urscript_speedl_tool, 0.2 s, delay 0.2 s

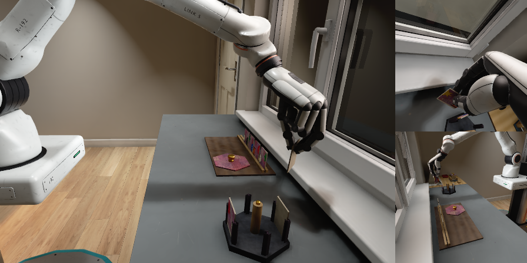R 254 218 568, 2 100 0, 80 -2 -60, 0, tips 22 57 176, 33 76 178, 9 77 178, -14 61 79, -31 60 72. Base. Camera 1145, 1 32 95, 100 -2 0

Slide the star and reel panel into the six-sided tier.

speedl(in_tool([-0.044, -0.010, -0.001, -0.01, 0.00, 0.68]), a=5)
rq_move(255)
set_thumb([0.000, 0.000, 0.000])
set_index([0.000, 0.000, 0.000])
set_middle([0.000, 0.000, 0.000])
set_ring([0.000, 0.000, 0.000])
set_little([0.000, 0.000, 0.000])
set_base([0.000, 0.000, 0.00])
